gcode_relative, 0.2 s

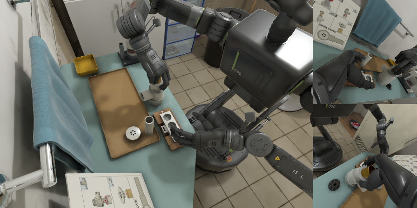R 441 -177 896, 0 0 -100, -24 97 0, 45, tips 12 16 124, 24 77 125, 5 77 125, -10 43 56, -22 42 51. L 455 13 875, 0 -94 -34, -100 0 0, 85, tips 15 3 124, 21 -96 126, 4 -97 126, -13 -97 122, -28 -97 106. Base. Camera 714 182 1392, -35 -45 -82, -82 57 4

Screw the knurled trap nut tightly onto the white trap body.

T1 G91 G1 X-0.1 Y0.8 Z-0.6 A-0.4 B0.0 C-18.3 S30.5
